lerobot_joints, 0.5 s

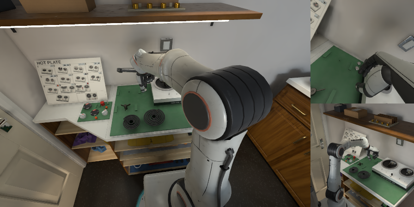R joints -18 8 103 -37 42 31, 664 151 129, 3 0 -100, 99 -13 2, 31, tips 21 40 177, 34 93 178, 9 93 178, -14 57 94, -30 56 84. Torso joints 443. Base. Head -7 46. Camera 21 147 631, 69 -8 -72, -12 -99 0
{"j1.pos": -17.5, "j2.pos": 7.9, "j3.pos": 103.2, "j4.pos": -37.0, "j5.pos": 41.7, "j6.pos": 31.4, "grip.pos": 23, "thumb_x.pos": 21.0, "thumb_y.pos": 40.1, "thumb_z.pos": 176.6, "index_x.pos": 33.6, "index_y.pos": 92.9, "index_z.pos": 178.0, "middle_x.pos": 9.0, "middle_y.pos": 93.0, "middle_z.pos": 177.8, "ring_x.pos": -13.8, "ring_y.pos": 56.9, "ring_z.pos": 93.7, "little_x.pos": -30.0, "little_y.pos": 55.5, "little_z.pos": 84.4, "t1.pos": 443.4, "forward.pos": 0.0, "left.pos": 0.0, "turn_left.pos": 0.0, "pan.pos": -6.9, "tilt.pos": 45.8}

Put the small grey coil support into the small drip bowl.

{"j1.pos": -29.5, "j2.pos": 12.4, "j3.pos": 98.6, "j4.pos": -57.2, "j5.pos": 63.7, "j6.pos": 61.0, "grip.pos": 23, "thumb_x.pos": 20.9, "thumb_y.pos": 40.3, "thumb_z.pos": 176.6, "index_x.pos": 33.6, "index_y.pos": 92.8, "index_z.pos": 178.0, "middle_x.pos": 9.1, "middle_y.pos": 93.0, "middle_z.pos": 177.7, "ring_x.pos": -13.9, "ring_y.pos": 57.3, "ring_z.pos": 93.3, "little_x.pos": -30.2, "little_y.pos": 56.2, "little_z.pos": 84.0, "t1.pos": 443.4, "forward.pos": 0.0, "left.pos": 0.0, "turn_left.pos": 0.0, "pan.pos": -6.9, "tilt.pos": 45.8}
